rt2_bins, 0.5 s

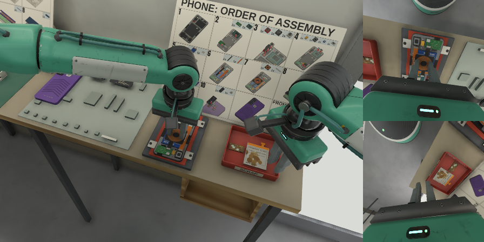R 401 -393 109, 0 0 -100, 92 39 0, 13. L 530 -181 33, 0 0 -100, 30 95 0, 24. Camera 97 -178 594, 64 -2 -77, 2 -100 5

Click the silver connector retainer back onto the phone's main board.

0 128 128 128 128 128 128 224 128 138 146 128 128 108 200
